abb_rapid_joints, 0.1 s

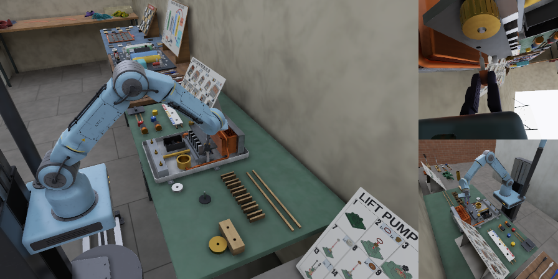R joints 10 41 7 95 43 64 -140, 642 86 144, 20 74 -64, -97 26 0, 13. Torso joints 455. Base. Camera 284 -844 772, 30 77 -57, 92 -38 -3
MoveAbsJ [10.5,40.6,6.7,95.0,43.5,63.6,-140.0], vmax, fine, tool0;
g_MoveTo 13.3;
Set_torso [455.4];
Set_base [0.0,0.0,0.0];

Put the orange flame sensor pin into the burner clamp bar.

MoveAbsJ [10.9,41.0,7.0,95.1,44.1,63.3,-140.9], vmax, fine, tool0;
g_MoveTo 0.2;
